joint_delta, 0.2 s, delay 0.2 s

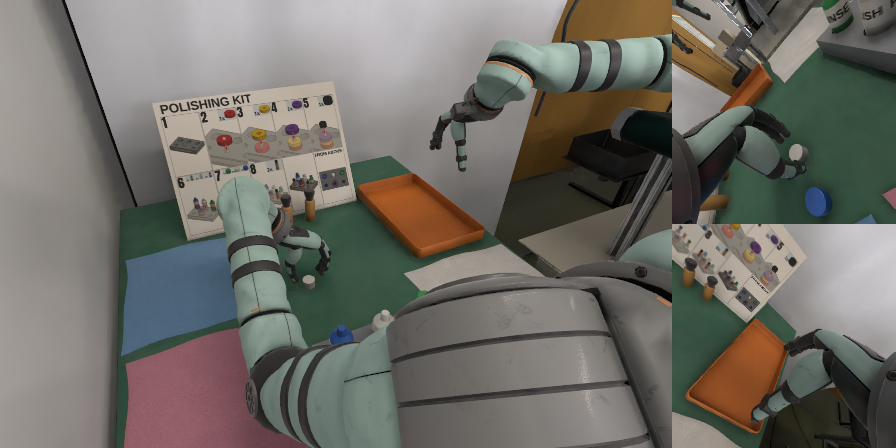R joints 96 45 -77 96 -147 90 -130, 576 -62 210, 0 0 -100, 100 0 0, 81, tips 13 -10 103, 18 89 104, 3 90 105. L joints 38 20 8 81 100 -128 -23, 521 235 35, 0 0 -100, -17 99 0, 38, tips 13 -14 105, 18 -64 105, 3 -64 105. Torso joints 240. Base. Camera -11 349 532, 78 -25 -58, -30 -95 0

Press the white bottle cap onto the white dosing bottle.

L491487505482466526459499t500500500i500501500m500500500
